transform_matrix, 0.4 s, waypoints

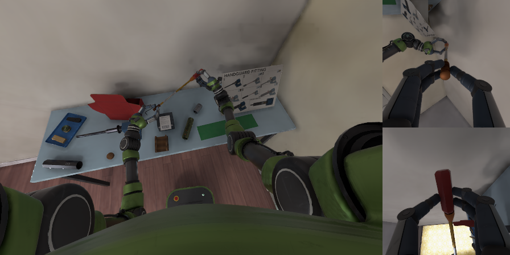R 785 -137 337, 78 62 -3, -2 -3 -100, 19, tips 0 -18 144, 12 17 146, -12 18 146. L 581 133 319, 62 -78 4, 75 61 24, 9, tips 0 15 145, 12 -12 147, -12 -12 147. Base. Camera 99 -8 961, 46 -6 -88, -12 -99 0
right matrix: 0.624 -0.018 0.781 0.785 -0.781 -0.026 0.624 -0.137 0.009 -1.000 -0.030 0.337; gripper: 0.019; thumb: 0.000 -0.018 0.144; index: 0.012 0.017 0.146; middle: -0.012 0.018 0.146
left matrix: 0.214 0.753 0.622 0.581 0.119 0.612 -0.782 0.133 -0.970 0.241 0.041 0.319; gripper: 0.009; thumb: 0.000 0.015 0.145; index: 0.012 -0.012 0.147; middle: -0.012 -0.012 0.147
base: 0.000 0.000 0.000

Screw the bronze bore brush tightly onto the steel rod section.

right matrix: 0.625 -0.022 0.781 0.785 -0.781 -0.020 0.624 -0.136 0.002 -1.000 -0.029 0.337; gripper: 0.004; thumb: 0.000 0.009 0.132; index: 0.012 -0.005 0.136; middle: -0.012 -0.008 0.134
left matrix: 0.465 0.634 0.618 0.580 0.329 0.524 -0.786 0.129 -0.822 0.568 0.035 0.319; gripper: 0.000; thumb: 0.000 0.000 0.138; index: 0.012 0.001 0.141; middle: -0.012 0.000 0.141
